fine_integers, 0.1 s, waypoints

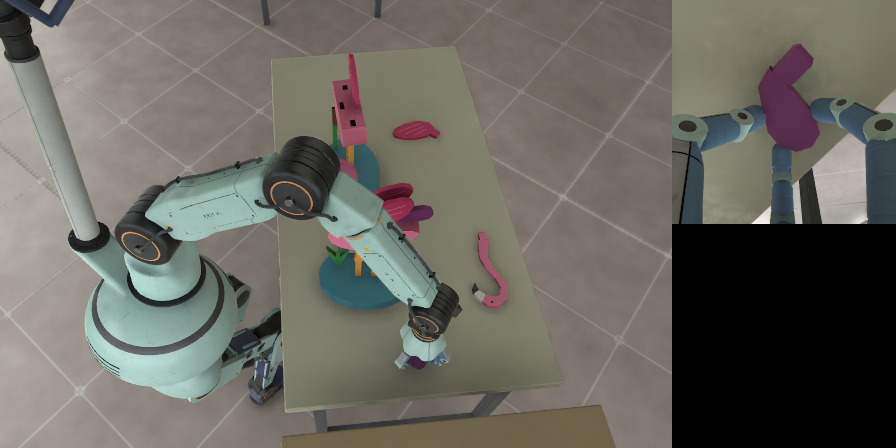R 169 -514 42, 0 1 -100, -67 -74 0, 38, tips 0 -24 144, 29 16 146, -22 10 145. Base. Camera -250 -648 1201, 41 36 -84, 64 -77 -1
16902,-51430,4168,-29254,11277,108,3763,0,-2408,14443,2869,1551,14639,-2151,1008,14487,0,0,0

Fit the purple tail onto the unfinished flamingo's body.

17047,-51456,4677,-29241,11281,122,2291,0,-1876,14223,1096,691,14000,-825,1139,14083,11,4,0
